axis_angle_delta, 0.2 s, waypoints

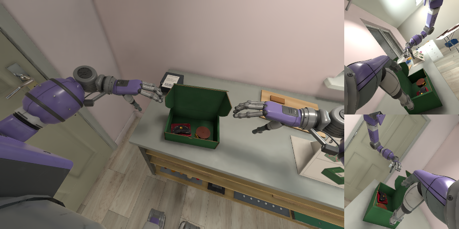R 442 -152 993, 6 56 -83, 8 82 56, 93, tips 15 -9 124, 21 98 126, 4 101 126, -13 102 122. L 414 212 998, 15 -55 -82, -21 79 -57, 94, tips 15 8 124, 21 -101 125, 4 -102 125, -13 -103 121. Base. Head 18 53. Camera 117 22 1383, 57 18 -80, 30 -95 0

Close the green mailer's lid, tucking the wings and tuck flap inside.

right position: 4.2 0.5 2.8; rotation: 0.90 -0.14 0.41 3.7; gripper: 9.4; thumb: 0.0 0.0 0.0; index: 0.0 0.3 -0.1; middle: 0.0 0.0 0.0; ring: 0.0 -0.1 0.0
left position: 3.9 -0.1 2.5; rotation: -0.98 -0.14 0.16 3.1; gripper: 9.5; thumb: 0.0 0.0 0.0; index: 0.0 0.1 0.0; middle: 0.0 0.0 0.0; ring: 0.0 0.0 0.1
base: 0.0 0.0 0.0
